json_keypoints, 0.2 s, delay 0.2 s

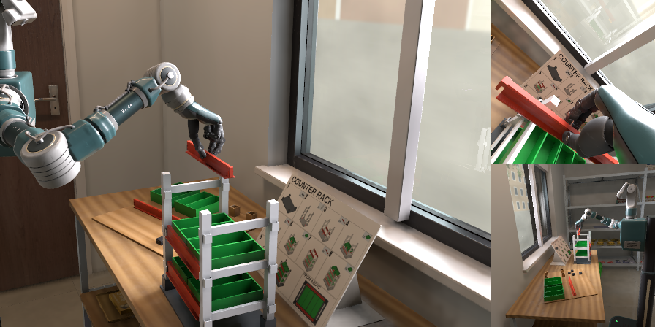R 584 -310 386, 7 -16 -98, 97 26 3, 5, tips 15 36 124, 24 56 126, 6 57 125, -10 42 56, -22 41 51. Base. Camera 394 -1628 776, 21 93 -30, 98 -21 2
{"arm": {"points": [575.5, -291.1, 504.0, 571.6, -313.6, 385.5, 595.8, -307.2, 386.2], "thumb": [14.9, 36.3, 124.3], "index": [23.7, 55.9, 125.8], "middle": [6.2, 56.8, 125.1], "ring": [-10.3, 41.9, 56.0], "little": [-21.6, 41.3, 50.9]}, "base": [0.0, 0.0, 0.000]}

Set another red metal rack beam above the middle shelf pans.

{"arm": {"points": [600.6, -387.0, 486.2, 598.7, -409.4, 367.9, 618.3, -405.5, 368.6], "thumb": [17.1, 52.6, 118.6], "index": [21.8, 47.3, 122.6], "middle": [5.7, 49.9, 122.0], "ring": [-10.5, 42.1, 55.7], "little": [-21.1, 41.3, 50.9]}}
